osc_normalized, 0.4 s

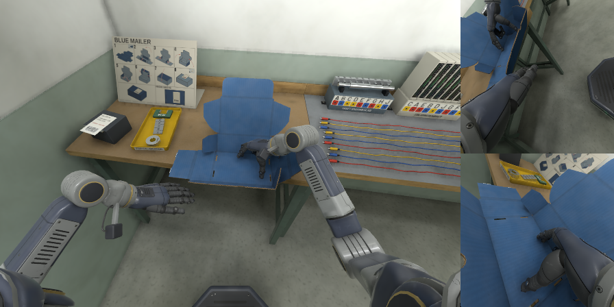R 537 -75 867, -7 16 -99, 80 60 4, 96, tips 15 -12 123, 24 106 124, 6 106 125, -10 40 66, -21 39 60. L 353 211 850, -3 6 -100, -50 87 7, 30, tips 56 -104 75, 27 -143 97, 4 -153 102, -17 -145 97, -39 -123 85. Base. Head 0 48. Camera 108 1 1404, 67 0 -74, 0 -100 0

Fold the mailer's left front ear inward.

[0.000, 0.000, 0.000, 0.000, 0.000, 0.000, -1.00, 0.000, 0.000, 0.000, 0.000, 0.000, 0.000, 0.000, 0.000, 0.000, 0.000, 0.000, 0.000, 0.000, 0.000, 0.000, 0.208, -0.091, 0.108, 0.001, 0.002, -0.051, 0.38, 0.000, 0.000, 0.000, 0.000, 0.000, 0.000, 0.000, 0.000, 0.000, 0.000, 0.000, 0.000, 0.000, 0.000, 0.000, 0.000, 0.000, 0.000, 0.000, 0.000]
